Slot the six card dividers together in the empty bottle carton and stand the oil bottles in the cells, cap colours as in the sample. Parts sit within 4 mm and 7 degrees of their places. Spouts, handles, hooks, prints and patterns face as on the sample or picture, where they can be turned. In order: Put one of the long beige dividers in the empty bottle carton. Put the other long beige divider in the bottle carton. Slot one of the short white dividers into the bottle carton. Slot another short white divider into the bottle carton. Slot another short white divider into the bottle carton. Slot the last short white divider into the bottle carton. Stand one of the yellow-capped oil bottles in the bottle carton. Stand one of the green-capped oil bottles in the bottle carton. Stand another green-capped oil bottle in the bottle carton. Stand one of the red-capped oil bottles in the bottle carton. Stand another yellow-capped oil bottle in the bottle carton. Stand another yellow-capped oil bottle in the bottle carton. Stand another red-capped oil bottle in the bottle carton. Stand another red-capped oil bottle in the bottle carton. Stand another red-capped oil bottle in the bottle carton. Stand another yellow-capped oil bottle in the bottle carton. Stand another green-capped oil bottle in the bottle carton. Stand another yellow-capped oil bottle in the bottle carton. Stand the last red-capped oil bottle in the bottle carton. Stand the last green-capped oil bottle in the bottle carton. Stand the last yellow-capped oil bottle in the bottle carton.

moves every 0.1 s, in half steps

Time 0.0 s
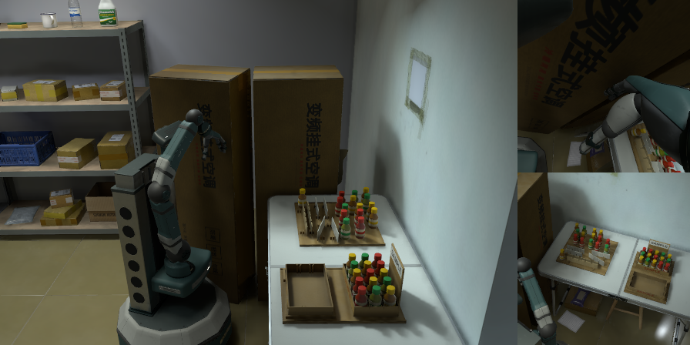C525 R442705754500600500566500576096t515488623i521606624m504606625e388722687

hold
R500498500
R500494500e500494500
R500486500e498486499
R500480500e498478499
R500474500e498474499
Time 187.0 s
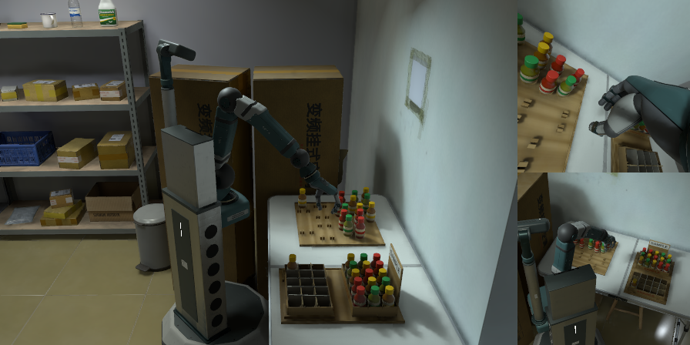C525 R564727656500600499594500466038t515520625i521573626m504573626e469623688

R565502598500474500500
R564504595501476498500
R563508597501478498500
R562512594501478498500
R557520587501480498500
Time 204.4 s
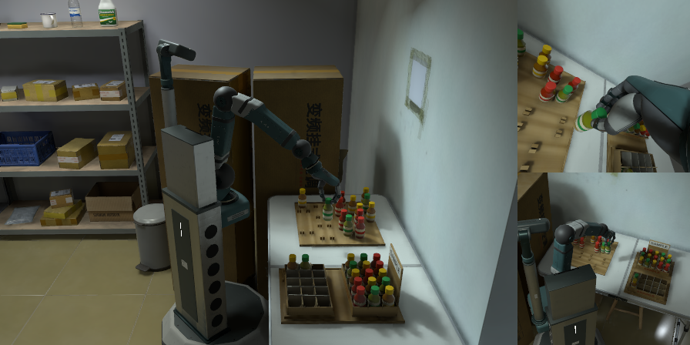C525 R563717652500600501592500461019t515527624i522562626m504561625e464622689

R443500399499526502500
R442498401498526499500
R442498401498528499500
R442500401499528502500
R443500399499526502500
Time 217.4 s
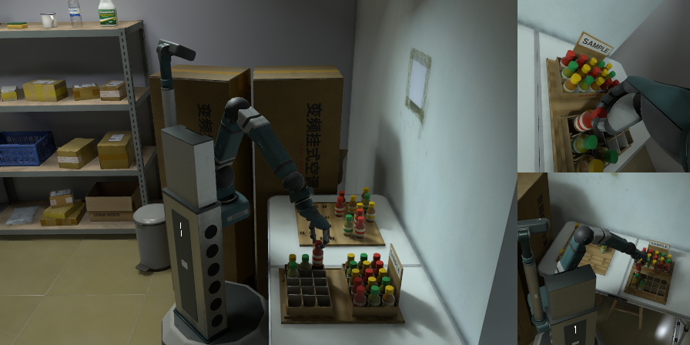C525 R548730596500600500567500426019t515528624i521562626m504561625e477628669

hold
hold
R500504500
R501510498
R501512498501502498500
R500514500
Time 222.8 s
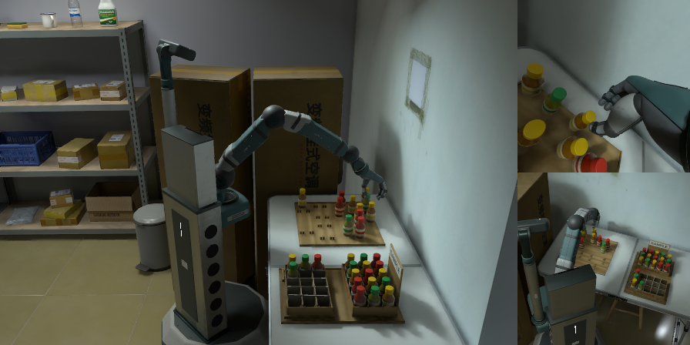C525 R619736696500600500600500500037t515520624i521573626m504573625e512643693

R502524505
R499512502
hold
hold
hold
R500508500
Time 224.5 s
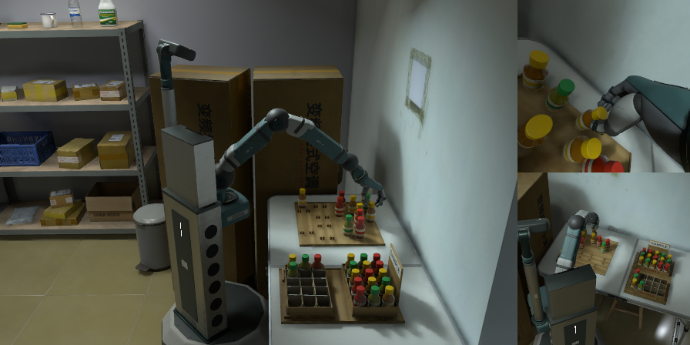C525 R619745697500600500600500500029t515524624i521567626m504569626e515646693

Rt500504500i500493500m500494500
Rt500504500i500493500m500494500
Rt500504500i500493500m500494500
Rt500499500i500498499m500494500
Rm500494500
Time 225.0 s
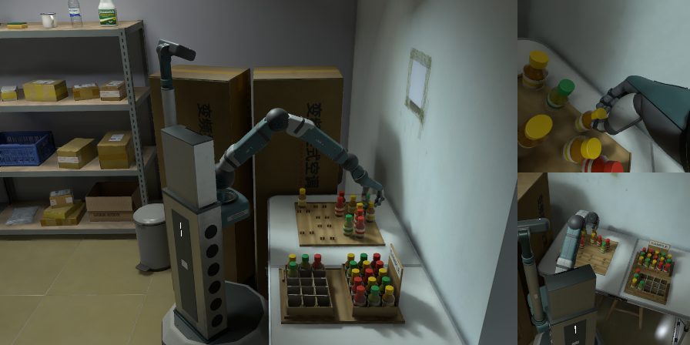C525 R619745697500600500600500500021t515525625i522562626m504561626e515646693

Rt500504499i499494498m500499499
Rt501510498i499492499
Rt501512498i499492499m500500499
Ri500493498
R500494500
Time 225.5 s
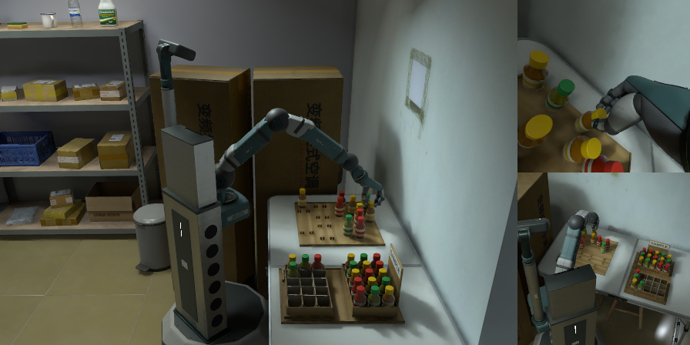C525 R619745697500600500600500500019t515527625i521561626m504561626e515646693

R502482501t501509498m500498499
R502458501i499492498
R500430500
R495414496
R492410490t501511497i499491497
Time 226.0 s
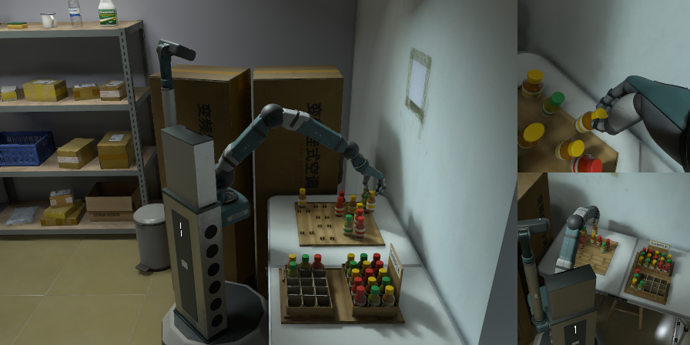C525 R619729696501600500600499500019t515527625i521561626m504561625e510641693

R485422480500504500500t501512497i500490497m501497499
R474440466502508501500
R460462449499510502500
R448482430499512502500
R439494417500516500500
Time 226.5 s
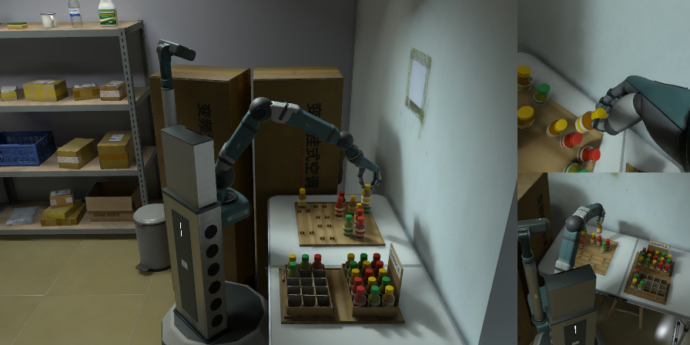C525 R609717683500600500600500491019t515527625i522560626m504561625e499634690

R434498413500518500500
R433498410499518502500
R434500408499518502500
R434500408500520500500
R434500408500520500500
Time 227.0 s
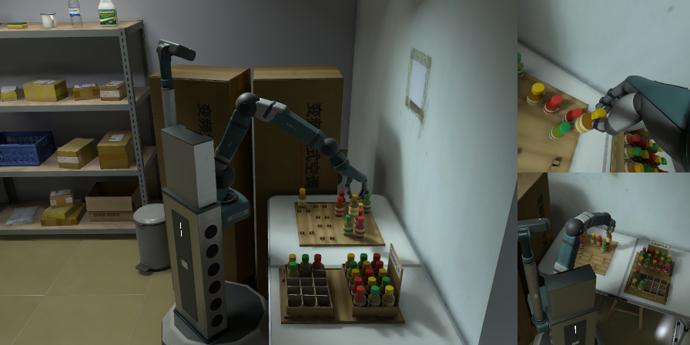C525 R591717659501600500596499473019t515527625i522560626m504561625e486628685

R432500408499520502500
R432498408499522502500
R432498408500524500500
R432500408500524500500
R430500407499522502500
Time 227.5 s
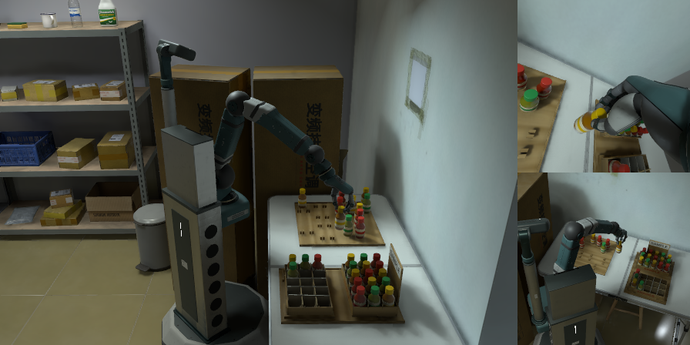C525 R573717635501600500588500453019t515527625i522560626m504561625e477625682

R430498407499522502500t502512497i498490496
R430500407499524502500
R431500405500524500500
R430498407500524500500
R430498407499524502500
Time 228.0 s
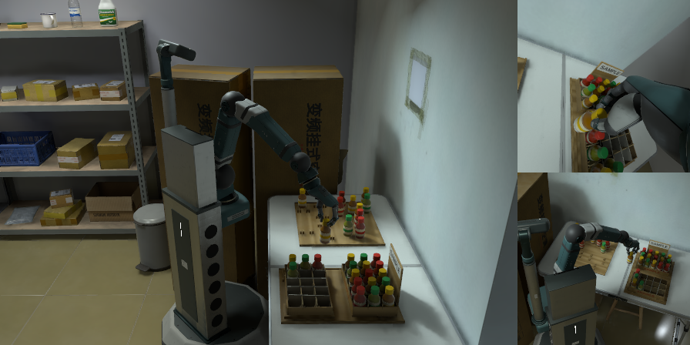C525 R555717611500600500575500434019t515527625i521560626m504561625e472624679

R430500407499524502500
R430500407500524500500
R434500413498522499500
R441502422497518501500
R453508439499514502500
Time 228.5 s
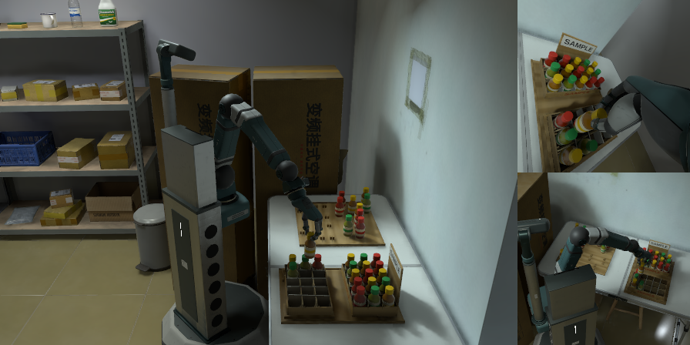C525 R539718589500600500560500420019t515527625i521560626m504561625e471625673

R468518459500510500500
R480534476
R490548489
R495548496500500500500
R498534499
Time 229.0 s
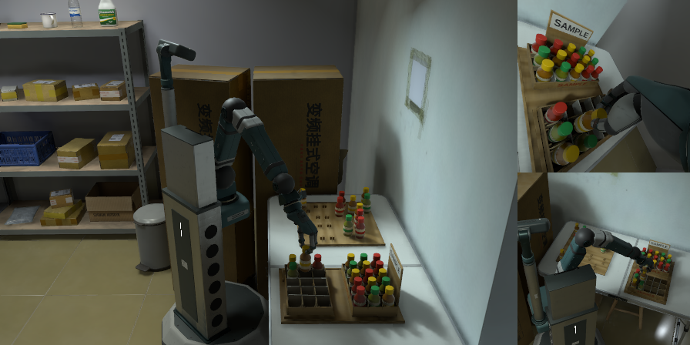C525 R536728585500600500557500418019t515527625i521560626m504561625e473628667

R500518500
R500506500
hold
hold
R501502498t502512497m500498499
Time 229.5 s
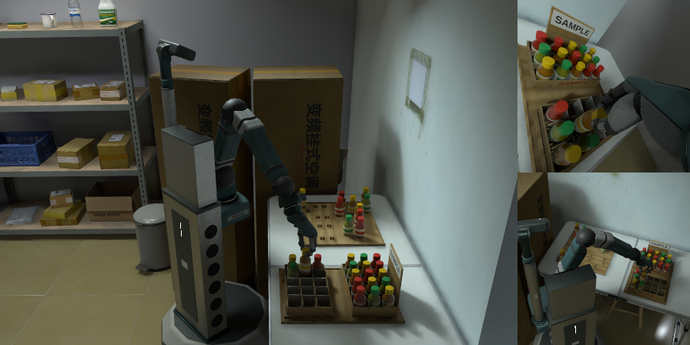C525 R536730585500600500557500418019t515527625i521560626m504561625e474628666

R503508497499502497500
R503512497
R503516499
R500526500
R500536500
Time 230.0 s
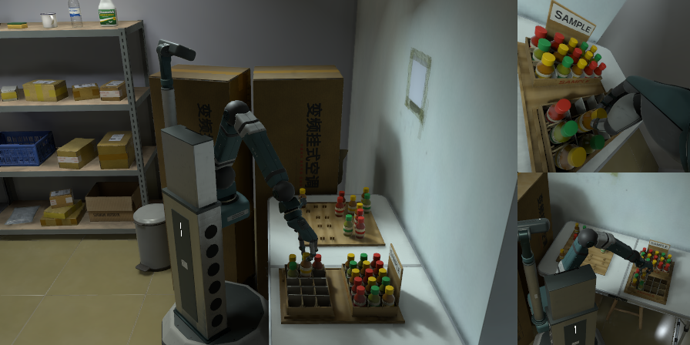C525 R536735584501600500557499418019t515527625i521560626m504561625e476629664

R500542500
R500544500
R500532500
R500520500
hold
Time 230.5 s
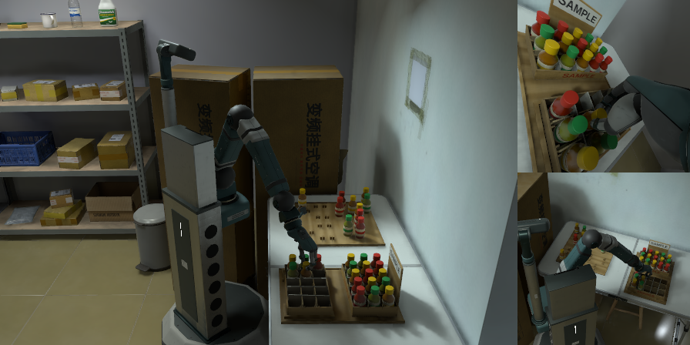C525 R537744584501600500557499418019t515527625i521560626m504561625e479632659

R499502502
hold
R500500500
Rt501509498i500492498m500499500
Rt500503499i500497499
Rt500499500i500501500m500501500
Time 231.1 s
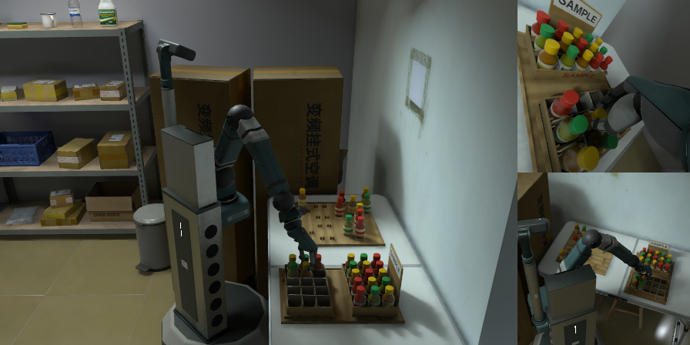C525 R536744584501600500557499418019t515526625i521561626m504561626e479632659

Rt500497500i499503500m500503500
Rt500495500i500505500m500506500
Rt500491500i500514499m500512500
Rt500495500i500511499m500509500
Rt500499500i500507500
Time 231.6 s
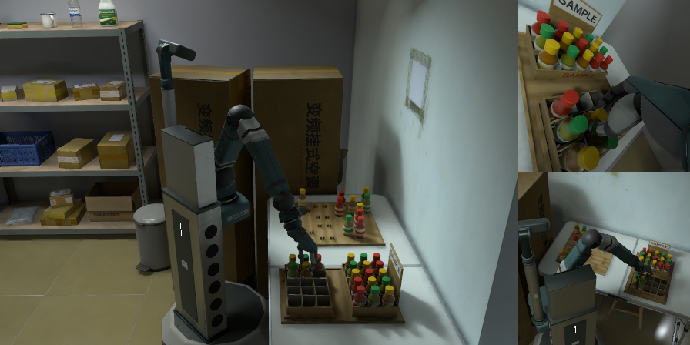C525 R536744584501600500557499418038t515519625i521572625m504572626e479632659

Ri500501500
hold
R500498500t500501500
R500488500
R500474500
R504458506
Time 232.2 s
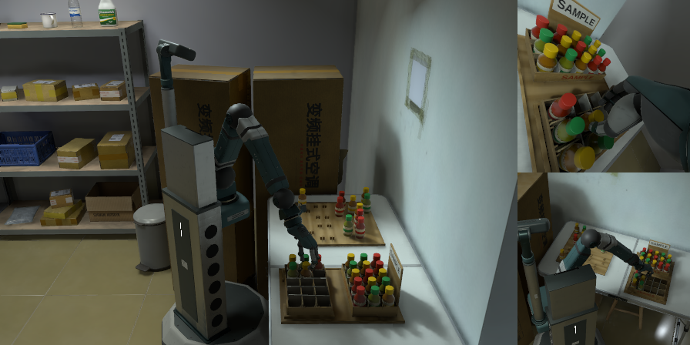C525 R537740584501600500557499418037t515520625i521573625m504573626e478631660

R510446518500496500500
R524446539500492500500
R539454559500486500500
R549468575500482500500
R556478585500478500500
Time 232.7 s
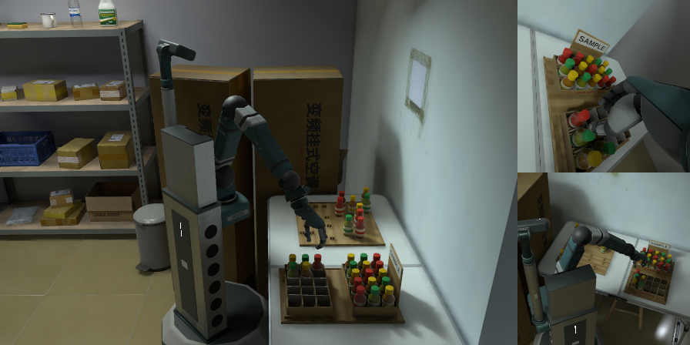C525 R545728599501600499566498425037t515520625i521573625m504573626e474627671

R561486592500476500500
R562492594502476501500
R562498594502476501500
R562500594500476500500
R563502597500476500500
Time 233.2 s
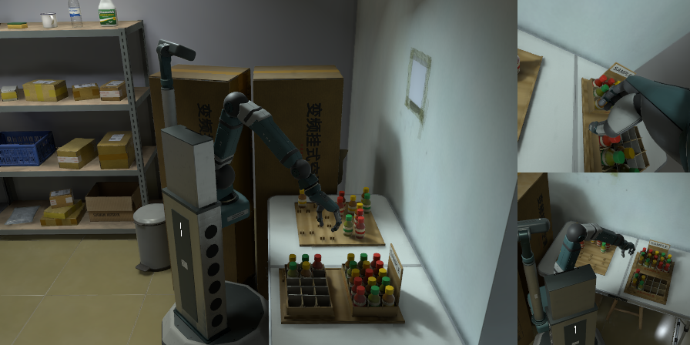C525 R561727623501600499582499442037t515520625i521573625m504573626e475625679

R563502597502476501500
R563500597502476501500
R563500597500476500500
R563500597500476500500
R563500597500476500500
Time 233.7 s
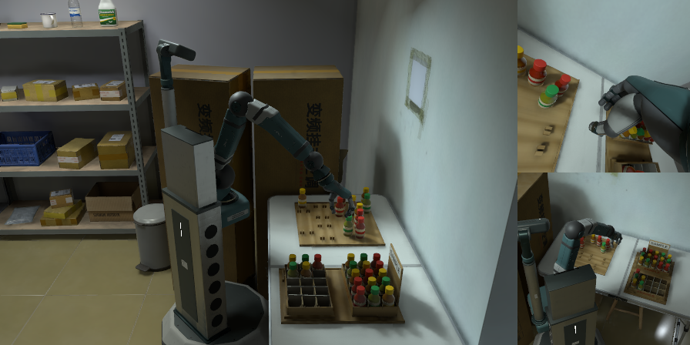C525 R577727648500600500593500463037t515520625i521573625m504573626e479626683

R563502599501476498500
R561502598501478498500
R562502596500478500500
R561504598500478500500
R561508598500480500500
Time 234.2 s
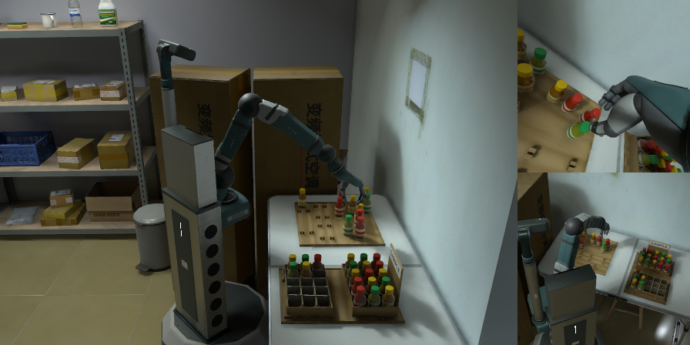C525 R591727671500600500598500482037t515520625i521573625m504573626e488628687

R560510595500480500500
R554520588500482500500
R548528577501486498500
R535536558501490498500
R521540536501494498500
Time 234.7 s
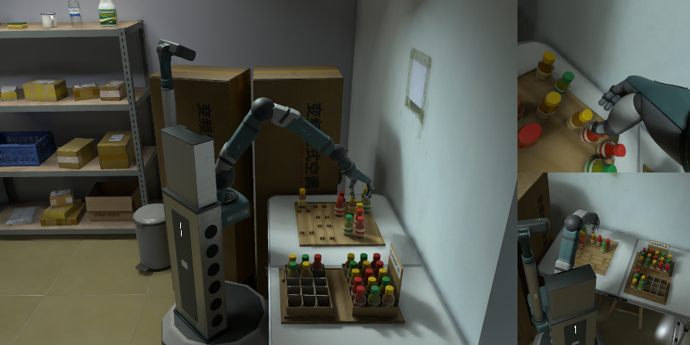C525 R605735693500600500600500498037t515520625i521573625m504573626e500635691

R510534518
R501522507
R499510502500500500500
R500504500
hold
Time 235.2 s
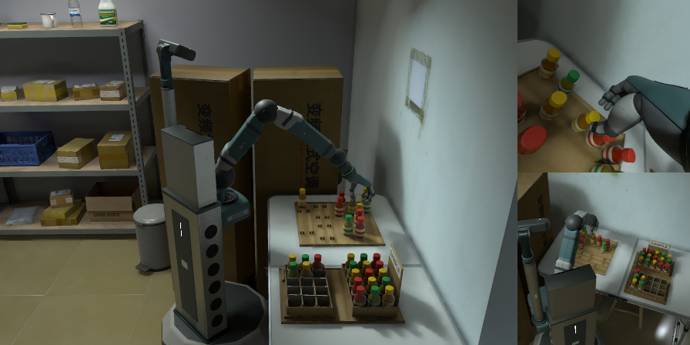C525 R606739694500600500600500498037t515520625i521573625m504573626e504637692

hold
R500506500
R500516500
R500522500
R500524500
R500520500
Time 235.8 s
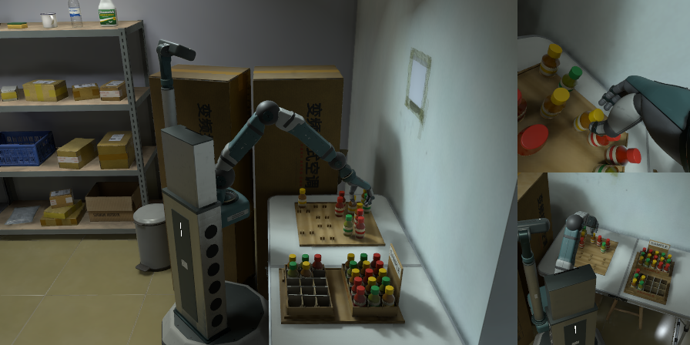C525 R606743694500600500600500498037t515520625i521573625m504573626e506638692

R500514500
R500506500
hold
hold
Rt500506500i500495500m500494500
hold
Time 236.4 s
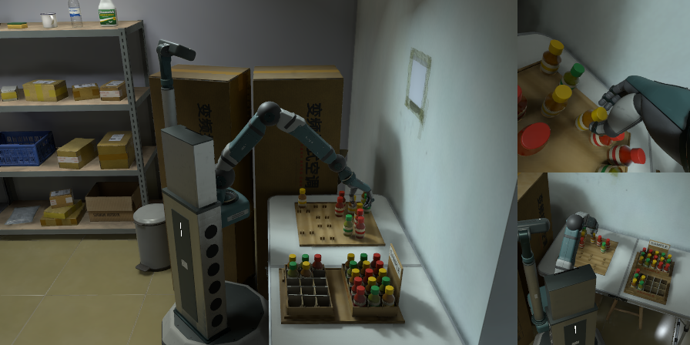C525 R606745694500600500600500498036t515521625i521572625m504572626e507639692

Ri500495500
Rt500505500i500495500m500494500
Rt500505500i500495500m500494500
Rt500505500i500495500m500494500
Rt499500500i500494500m500499500
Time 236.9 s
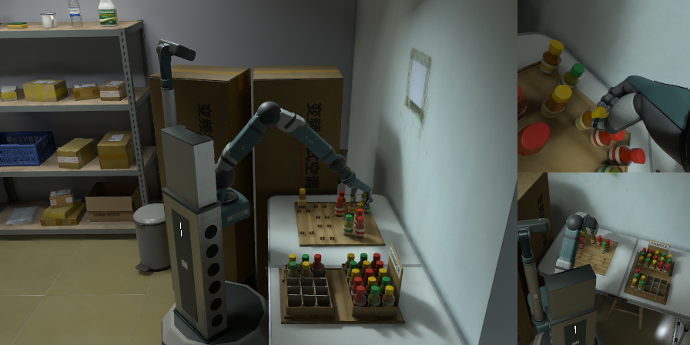C525 R606745694500600500600500498021t516528625i521565626m504563626e507639692

Rt500504499i500498499m500499499
Rt500509497i500496498m500498498
Rt501511497i500496498m500497498
R500494500t501508498i500496499m500497499
R500480500i499495499m500496499
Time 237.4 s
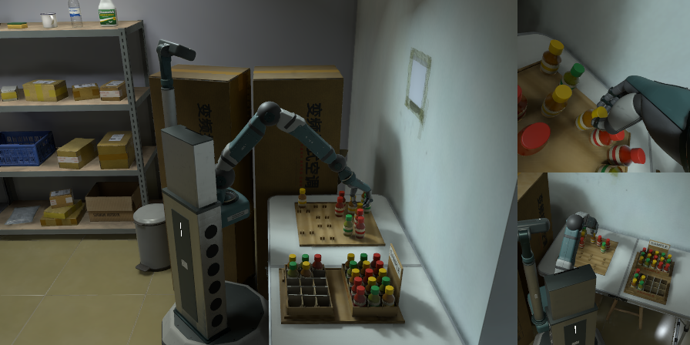C525 R606745694500600500600500498019t515529624i522564625m504563625e507639692

R500458500
R500432500
R500416500
R498412499t500509498i500494498
R494424493t500510497i500493498
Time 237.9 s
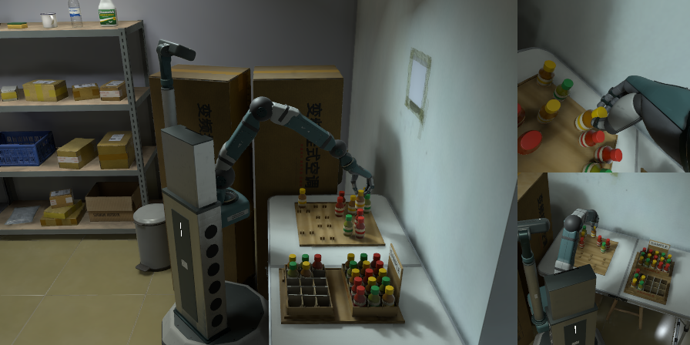C525 R605727694500600500600500498019t516529624i521564625m504563625e498633692

R489440482500504500500t500511497
R476462465500508500500
R461480445500512500500
R450492427500516500500m500496498
R442498414499518502500
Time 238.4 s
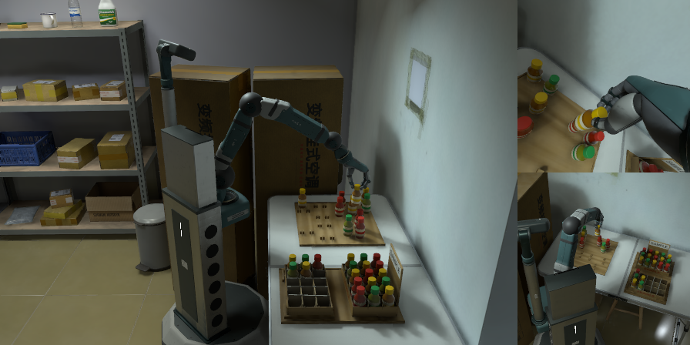C525 R597717682501600500599499489019t515529624i521564625m504563625e488628690

R439500408499520502500
R438500406499520502500
R438500406500522500500
R438500406500522500500
R436500405499522502500
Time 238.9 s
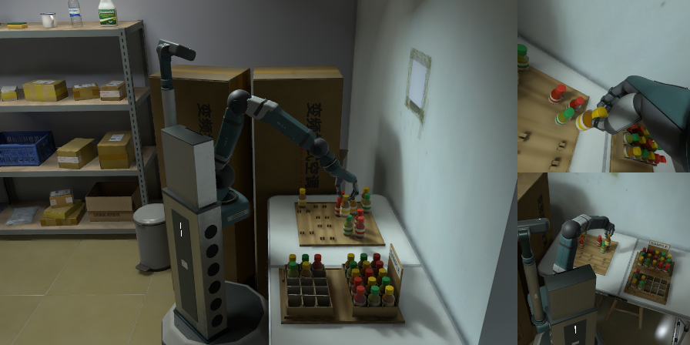C525 R581717658501600500595499470019t515529624i521564625m504563625e477625686

R435500402499524502500
R435500402499524502500
R437500403500524500500
R435500402500526500500
R435498402499526502500
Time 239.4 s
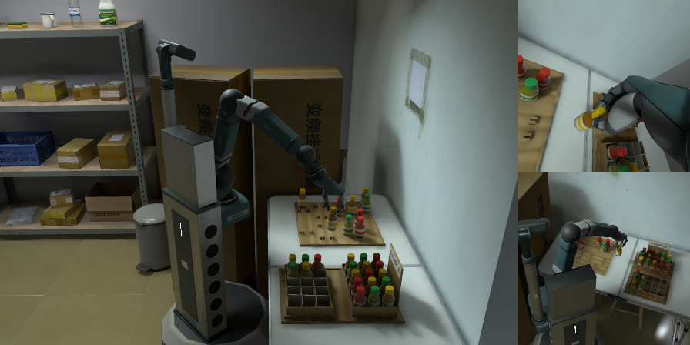C525 R564717633500600501586500448019t515529624i521564625m504563625e470623684

R435498402499524502500
R435500402497524501500
R433500401498526499500
R433500401500526500500
R432500403499524502500
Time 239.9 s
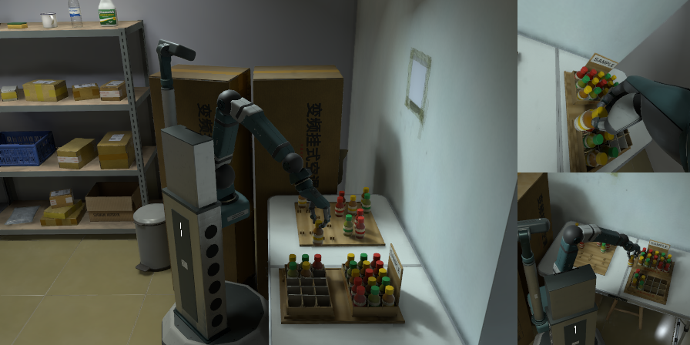C525 R547717608500600501571500429019t515529624i521564625m504563625e468624680

R432500403497524501500
R432500403498524499500
R434498404500522500500
R438500410499520502500
R443502421499518502500
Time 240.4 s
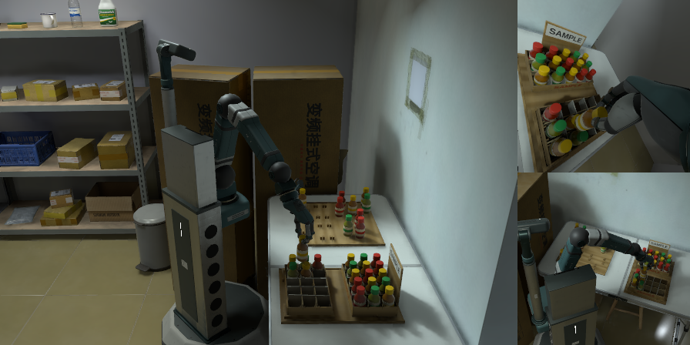C525 R531717583500600501554500416019t515529624i521564625m504563625e469625672

R454510437498514499500
R469520457498510499500
R483534475
R492548490
R495548496
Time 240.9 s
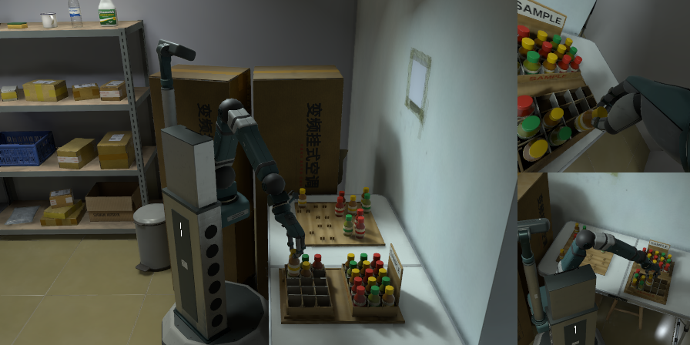C525 R524725573500600500548500412019t515529624i521564625m504563625e471628664

R498534499500500500500
R500518500
hold
hold
hold
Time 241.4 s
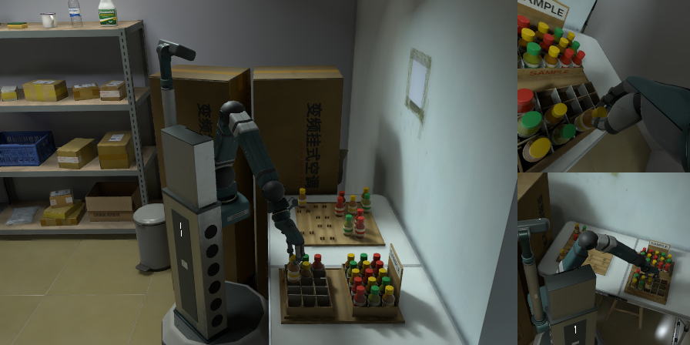C525 R524730573500600500547500412019t515529624i521564625m504563625e472629662

R498508499498502499500
R498520499499502497500
R500532500
R500540500
R500544500
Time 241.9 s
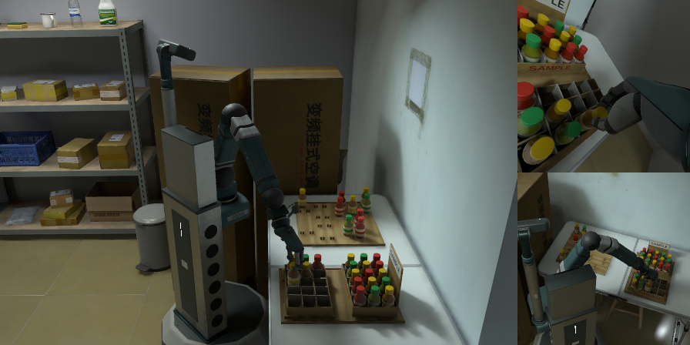C525 R524738573501600500547499412019t515529624i521564625m504563625e473631659

R498544499498500499500
R500534500
R499522502
R499510502
hold
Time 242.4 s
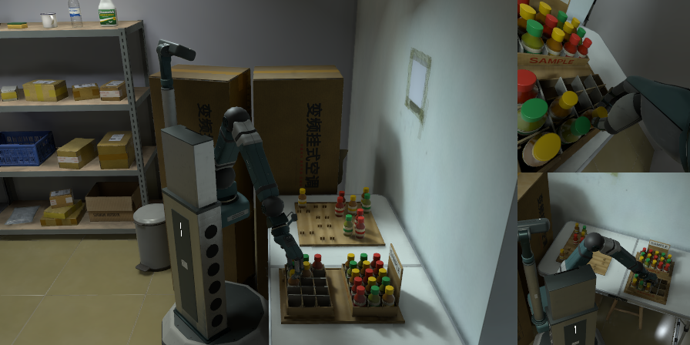C525 R524744573501600499547498412019t515529624i521564625m503563625e475633655

hold
Rt500505499i500496499m500498500
Rt500499500i500499500m500499500
Rt500498500i500502500m500502500
Rt500496500i500504500m500504500
Rt500492500i500509500m500510500
Rt500493500i500509500m500509500
Ri500505500
Rt500499500m501502500
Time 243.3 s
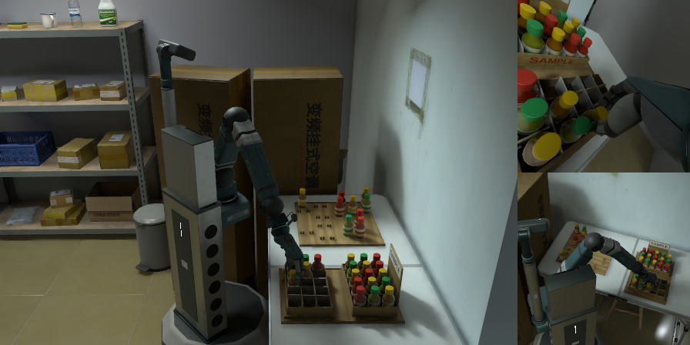C525 R524744573501600499547498412037t515521624i521573625m503573625e475633655

hold
hold
R500492500
R500480500
R503464503
R508450510500498500500
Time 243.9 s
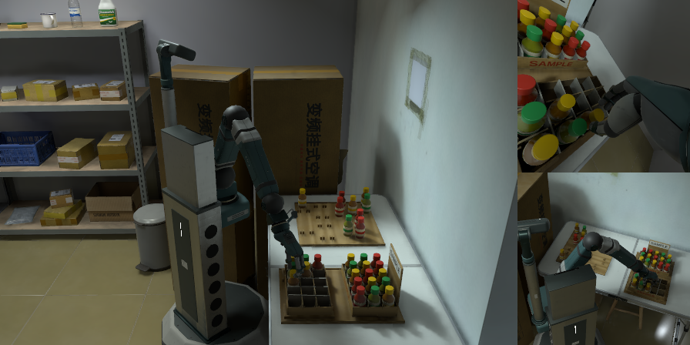C525 R524740573501600499547498412037t515521624i521573625m504573625e474632657

R521444527500494500500
R537448550502488501500
R553460568502482501500
R562474581500480500500
R566484587500478500500
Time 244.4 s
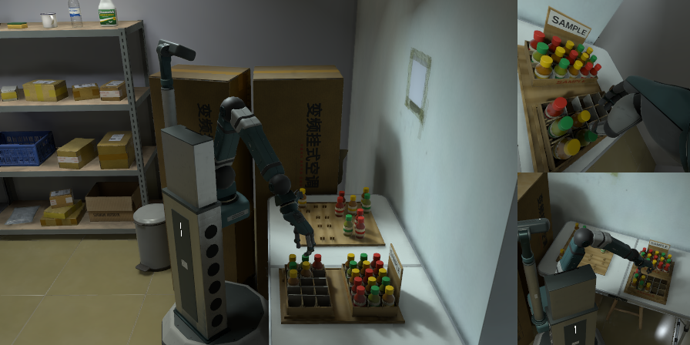C525 R535728588501600499557499418037t515521624i521573625m504573625e472627669

R569492589502476501500
R570496591502476501500
R572500592500476500500
R572500592500474500500
R572500592502474501500
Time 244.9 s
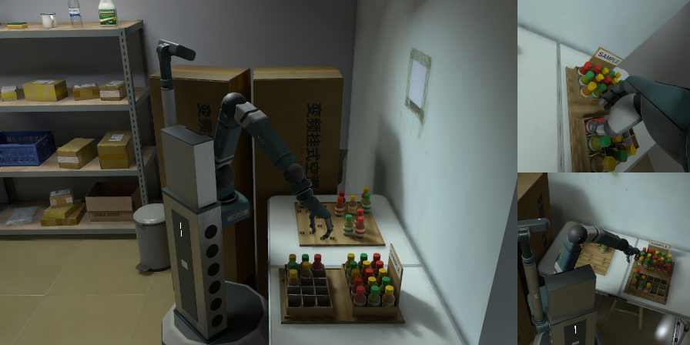C525 R552727612501600499575499434037t515521624i521573625m504573625e473625677

R571502594502476501500
R571502594501476498500
R573502595501474498500
R573500595500474500500
R571500594502476501500
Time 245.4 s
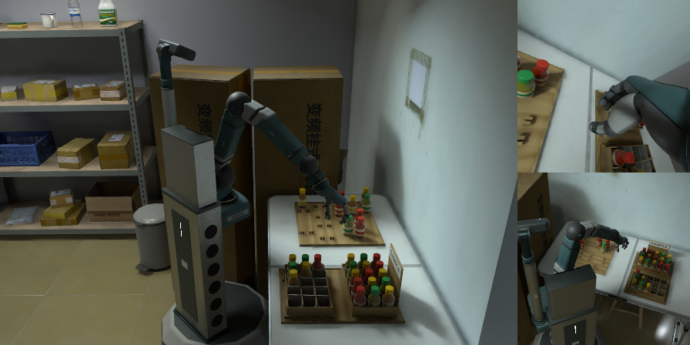C525 R570727636500600499589499454037t515521624i521573625m504573625e478626681

R571502596502476501500
R571502596501476498500
R571502596501478498500
R571504596500478500500
R570508593500478500500
